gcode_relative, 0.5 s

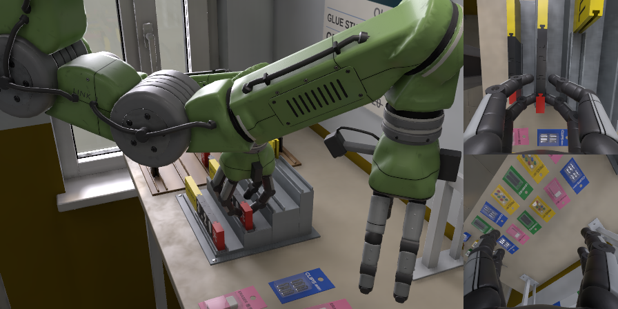R 337 -491 1051, 0 0 -100, 83 56 0, 126, tips 18 -74 147, 18 74 147, -18 74 147, -18 -74 147. L 354 -140 919, 6 27 -96, 97 -22 0, 23, tips 19 19 147, 18 -19 147, -18 -12 145, -18 12 145. Base. Camera -81 -791 1429, 48 75 -46, 84 -55 -2

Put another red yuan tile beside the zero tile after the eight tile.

T2 G91 G1 X-0.1 Y0.8 Z18.1 A0.0 B0.0 C0.0 S26.0
T2 M100 (thumb) 0.0 1.9 0.0
T2 M100 (index) 0.0 -1.7 -0.1
T2 M100 (middle) 0.0 -17.1 7.1
T2 M100 (ring) 0.0 17.1 7.1
